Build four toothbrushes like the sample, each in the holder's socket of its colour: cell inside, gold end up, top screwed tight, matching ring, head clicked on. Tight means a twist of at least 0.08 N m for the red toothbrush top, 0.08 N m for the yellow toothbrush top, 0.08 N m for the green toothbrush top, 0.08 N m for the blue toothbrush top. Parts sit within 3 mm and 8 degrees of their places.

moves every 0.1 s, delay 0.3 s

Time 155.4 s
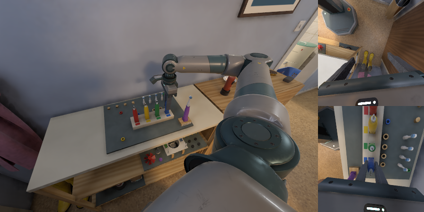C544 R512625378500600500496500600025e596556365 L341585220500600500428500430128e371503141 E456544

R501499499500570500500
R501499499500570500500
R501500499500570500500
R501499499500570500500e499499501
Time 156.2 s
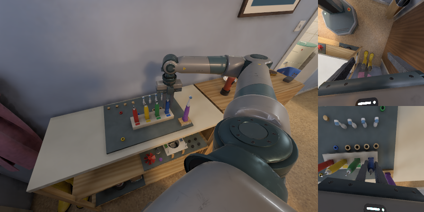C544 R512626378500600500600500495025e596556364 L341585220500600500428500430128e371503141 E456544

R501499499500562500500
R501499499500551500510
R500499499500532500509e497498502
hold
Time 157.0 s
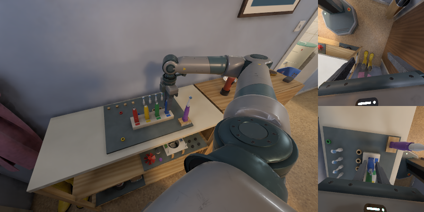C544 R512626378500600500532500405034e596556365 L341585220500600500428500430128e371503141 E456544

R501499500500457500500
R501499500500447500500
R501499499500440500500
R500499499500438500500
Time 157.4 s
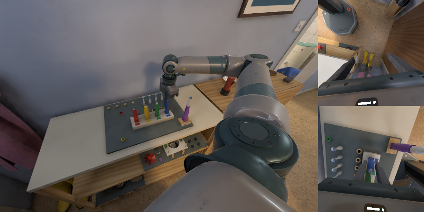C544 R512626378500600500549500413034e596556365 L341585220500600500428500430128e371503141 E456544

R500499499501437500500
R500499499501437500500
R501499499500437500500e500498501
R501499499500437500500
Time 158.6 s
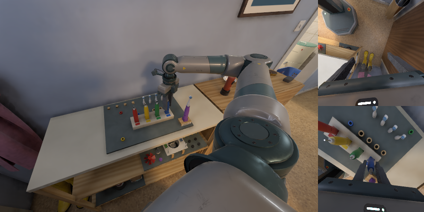C544 R512626378500600500552500585034e596557365 L341585220500600500428500430128e371503141 E456544

R501499499
hold
hold
R501499499500503500500
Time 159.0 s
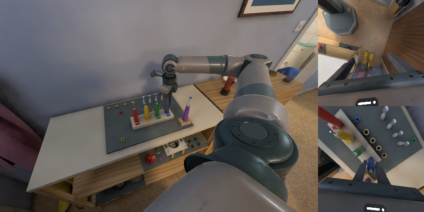C544 R512626378500600500546500589025e596557365 L341585220500600500428500430128e371503141 E456544

R501499499500514500500
R501499499500529500500
R501499499500547500500e499498501
R501499499500559500500
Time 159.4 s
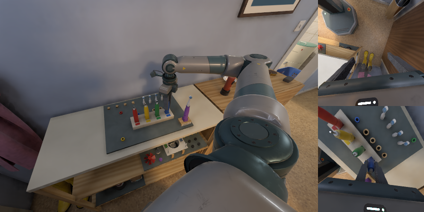C544 R512626378500600500550500587025e596557365 L341585220500600500428500430128e371503141 E456544

R501499499500566500500
R501499499500569500500
R501499500500570500500
R501499500500570500500
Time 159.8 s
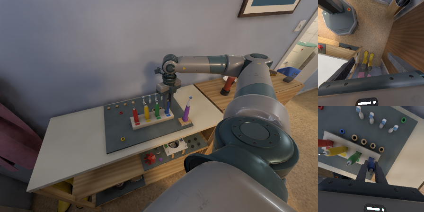C544 R512626378500600500591500541025e596556365 L341585220500600500428500430128e371503141 E456544

R501499500500569499500
R501499499500568499500e498498502
R501499499500561499500
R501499499500550500500
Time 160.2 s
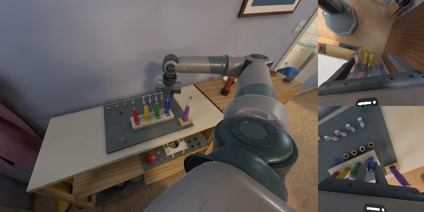C544 R512626378499600500592500460025e597557364 L341585220500600500428500430128e371503141 E456544

R501499499500532500500
hold
hold
hold
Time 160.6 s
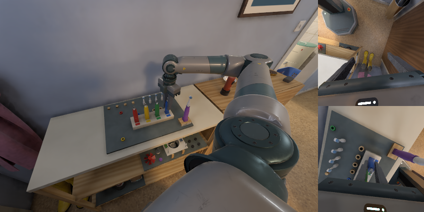C544 R512626378500600500552500415026e596556364 L341585220500600500428500430128e371503141 E456544

hold
R501499499500501500500
hold
R501499499500503500500
R501499499500504500500
R501499499500505500500
R501499499500505500500
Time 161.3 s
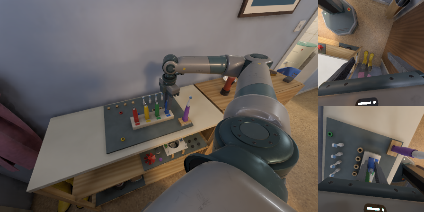C544 R512626378500600500548500412025e596556365 L341585220500600500428500430128e371503141 E456544

hold
hold
hold
R501499499500501499514
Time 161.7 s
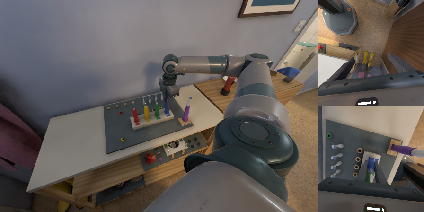C544 R512626378499600500544500410025e596556364 L341585220500600500428500430128e371503141 E456544

hold
hold
R500499500
R500498500500499500500
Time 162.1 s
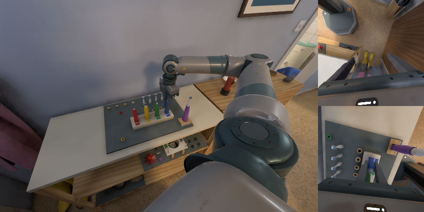C544 R512626378500600500543500410039e596556365 L341585220500600500428500430128e371503141 E456544

R500493500500493501500
R500485499500484501500
R501474499500468500500
R501466499500454500500
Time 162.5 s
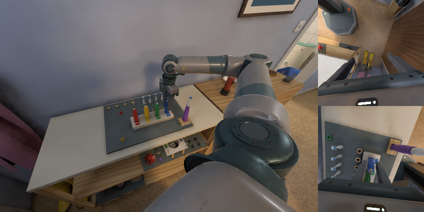C544 R512626378500600500543500410039e596556365 L341585220500600500428500430128e371503141 E456544

R500461499500443500500
R500461501500438500500
R500467507501436500500
R500476515500436500500e493495505
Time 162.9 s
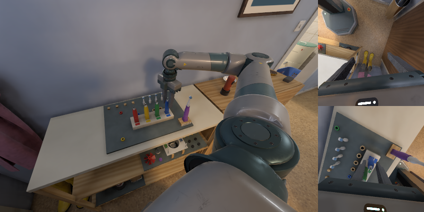C544 R512617378500600500574500433039e596554365 L341585220500600500428500430128e371503141 E456544

R499488524500437500500e491496506
R498498530500438500495
R498507532501438500500
R498511533501439500500
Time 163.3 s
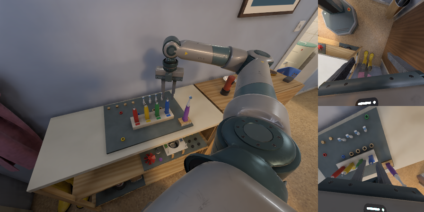C544 R512607381500600500600500502039e594553366 L341585220500600500428500430128e371503141 E456544

R498514532501439500500
R498515532501439500500
R498515532501439500500
R498516532501439500500
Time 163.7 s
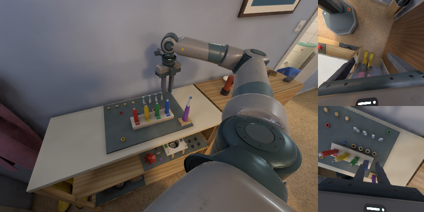C544 R511609392500600499573500568034e591554368 L341585220500600500428500430128e371503141 E456544

R498516531501440500500e488503506
R498517530501440500500
R498517530501439500500
R498518530501439500500
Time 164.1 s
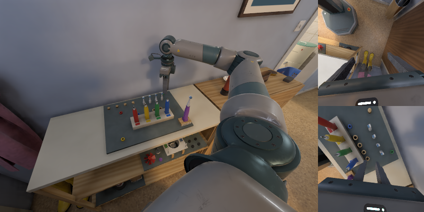C544 R510614403500600499509501600034e587556370 L341585220500600500428500430128e371503141 E456544

R498519530501439500500
R498519530501439500500
R498518529500439500500
R498519529501442500500
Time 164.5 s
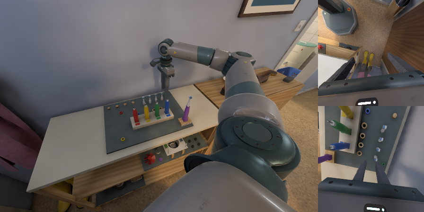C544 R509621414500600500441500581034e582558372 L341585220500600500428500430128e371503141 E456544

R498521530501447500500e479506507
R499520527501459500500e481504506
R499517521501473500500
R500513513501486500500
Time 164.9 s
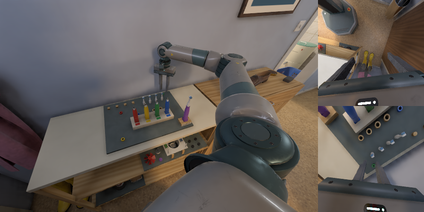C544 R508628424500600499403500523034e576560374 L341585220500600500428500430128e372503141 E456544

R500508506501494500500
R501504502
hold
R500500499
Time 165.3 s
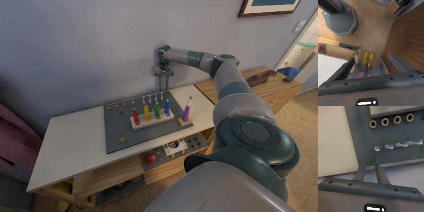C544 R508634431500600500400500492034e572561375 L342585219500600500428500430128e372503141 E456544

hold
hold
hold
hold
hold
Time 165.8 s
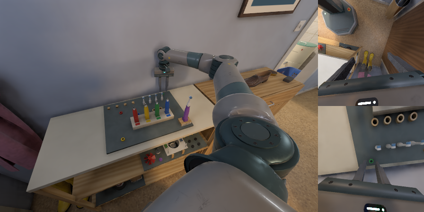C544 R507635431500600500400500491034e571562375 L341585220500600500428500430128e372503141 E456544

R500498499
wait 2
R500505498
R500512498
R500519498
R500522499
R500518499
R500511499
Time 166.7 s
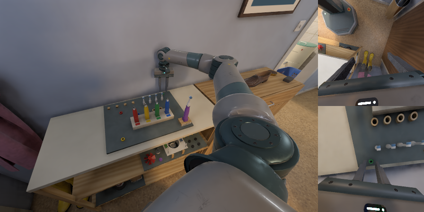C544 R507637431500600500400500491034e571563375 L341585220500600500428500430128e372503141 E456544

hold
hold
hold
R501499499500500500466
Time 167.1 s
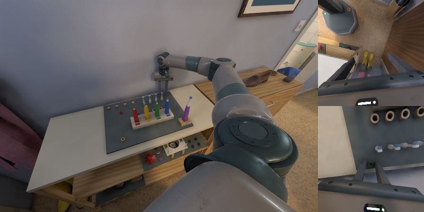C544 R507643431500600500400500491034e571565375 L341585219500600500428500430128e372503141 E456544

hold
hold
hold
R500496499
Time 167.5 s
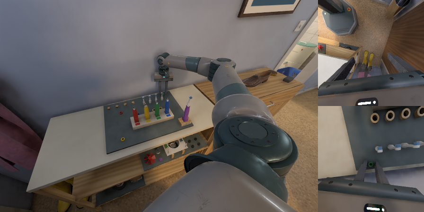C544 R507643431500600500400500491019e571565375 L341585220500600500428500430128e372503141 E456544

R500489499
R500477497
R500463493
R498454483
R496450471
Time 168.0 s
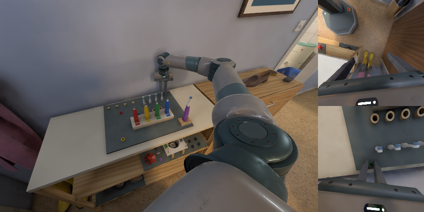C544 R507642431500600500400500491020e571564375 L341585219500600500428500430128e372503141 E456544

R494453460
R492457452
R491462447
R491466444
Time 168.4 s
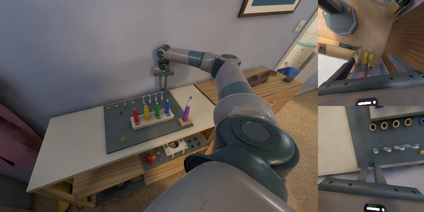C544 R506627425500600501400500491020e576559374 L342585219500600500428500430128e372503141 E456544

R490469442
R490473440
R490475439
R490477438e499491501
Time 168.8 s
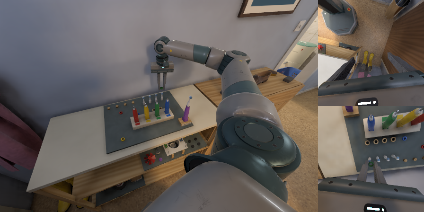C544 R503614407500600501400500491020e581555372 L341585220500600500428500430128e372503141 E456544

R491480440
R491484445
R493490455
R495497469
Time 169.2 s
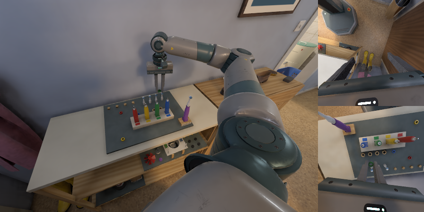C544 R499605387500600501400500491020e582552372 L341585220500600500428500430128e371503141 E456544

R497503482
R499505492
R500504497
R501502499
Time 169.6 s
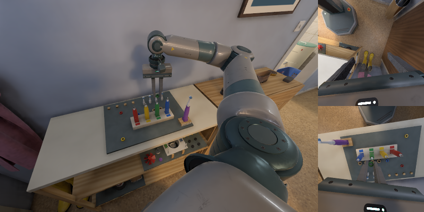C544 R497602373500600501400500491020e580552373 L341585220500600500428500430128e372503141 E456544

R501502499
hold
hold
hold
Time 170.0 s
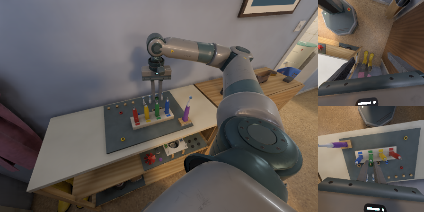C544 R497604372500600500400500491020e580552373 L341585220500600500428500430128e372503141 E456544

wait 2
R501503499
R501507499
R501512499
R501515499
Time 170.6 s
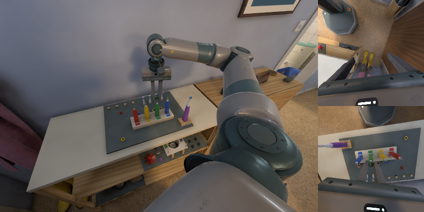C544 R497605372500600500400500491020e580553373 L341585220500600500428500430128e372503141 E456544

R501513499
R501509499
R501505499
R501504499
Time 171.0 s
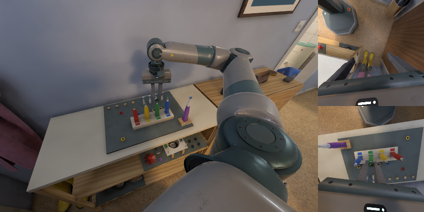C544 R497609372500600500400500491020e581554373 L341585220500600500428500430128e372503141 E456544

R501503499
R501503500
hold
hold
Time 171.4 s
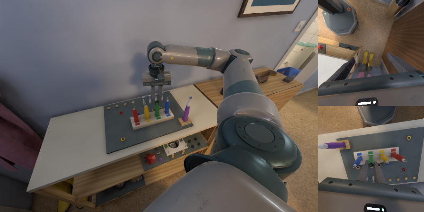C544 R497611372500600500400500491020e581555373 L341585220500600500428500430128e372503141 E456544

hold
R501501499
R501502499500500500514
R501502499
hold
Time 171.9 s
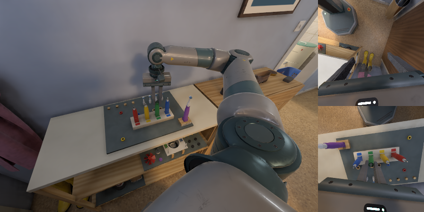C544 R497612372500600500400500491020e581555372 L341585220500600500428500430128e372503141 E456544

hold
R500498499
R500493499
R500485499
R498476500500499501500
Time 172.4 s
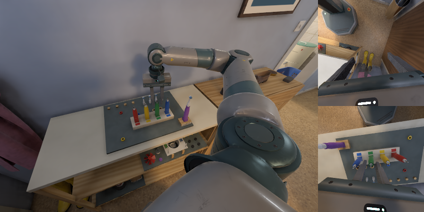C544 R497613372500600500400500491034e581555372 L341585220500600500428500430128e372503141 E456544

R493472501500498501500
R480480503500497500500
R465492505500496500500e461497514
R451508508500494499500
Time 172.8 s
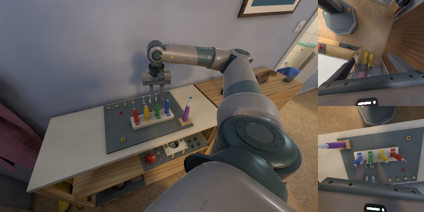C544 R496607372500600500400500490034e580554373 L341585220500600500428500430128e372503141 E456544

R444518509500493500500
R442525509501492500500
R442529509501492501500
R443531509501491501500
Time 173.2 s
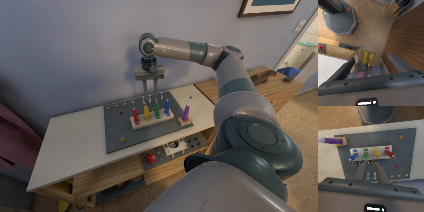C544 R484605374500600500401500485034e565553378 L341585220500600500428500430128e372503141 E456544

R443533509501491501500
R444535509501492501500
R445536509501493501500
R450534508501494501500
